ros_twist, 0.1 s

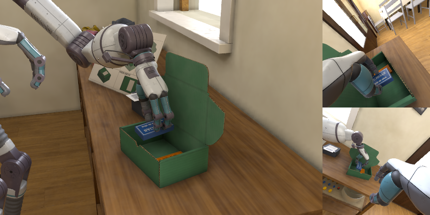R 479 -428 300, 22 8 -97, 91 33 24, 48, tips 22 24 153, 29 92 155, 5 92 154. L 736 -190 115, 5 4 -100, -63 78 0, 40, tips 22 -27 153, 29 -87 154, 6 -90 155. Base. Camera 895 -1093 535, -14 91 -38, 99 15 -1

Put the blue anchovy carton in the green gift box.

right_twist: {linear: {x: 0.000, y: 0.000, z: 0.000}, angular: {x: 0.00, y: 0.00, z: 0.00}}
right_gripper: {position: 0.048}
right_thumb: {thumb_x: 0.000, thumb_y: 0.000, thumb_z: 0.000}
right_index: {index_x: 0.000, index_y: 0.000, index_z: 0.000}
right_middle: {middle_x: 0.000, middle_y: 0.000, middle_z: 0.000}
left_twist: {linear: {x: 0.007, y: 0.006, z: -0.125}, angular: {x: -0.04, y: 0.05, z: 0.00}}
left_gripper: {position: 0.025}
left_thumb: {thumb_x: 0.005, thumb_y: -0.028, thumb_z: -0.008}
left_index: {index_x: 0.000, index_y: 0.014, index_z: -0.006}
left_middle: {middle_x: -0.003, middle_y: 0.012, middle_z: -0.005}
cmd_vel: {linear: {x: 0.000, y: 0.000}, angular: {z: 0.00}}
